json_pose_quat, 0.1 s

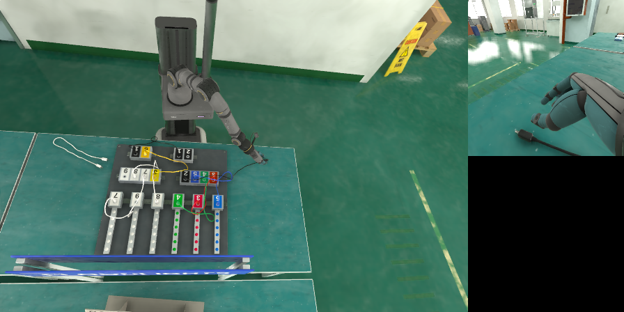R 467 453 64, -14 72 -68, 98 18 0, 11, tips 13 23 104, 13 56 105, 5 37 62. Base. Camera 1087 -18 1366, -44 20 -88, 14 98 15
{"arm": {"position": [0.467, 0.453, 0.064], "rotation": [0.308, -0.586, -0.705, -0.255], "gripper": 0.011, "thumb": [0.013, 0.023, 0.104], "index": [0.013, 0.056, 0.105], "middle": [0.005, 0.037, 0.062]}, "base": [0.000, 0.000, 0.000]}

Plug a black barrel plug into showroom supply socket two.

{"arm": {"position": [0.467, 0.453, 0.060], "rotation": [0.307, -0.586, -0.705, -0.255], "index": [0.013, 0.057, 0.105]}}
